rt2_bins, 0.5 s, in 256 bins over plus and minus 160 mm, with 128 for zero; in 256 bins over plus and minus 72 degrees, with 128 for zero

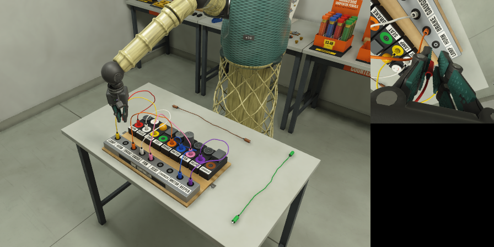R 886 -430 238, -15 -4 -99, 31 -95 -1, 14. Base. Camera 1860 182 1034, -76 -25 -60, -31 95 -1

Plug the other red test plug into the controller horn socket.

0 145 118 43 123 143 111 254 128 128 128
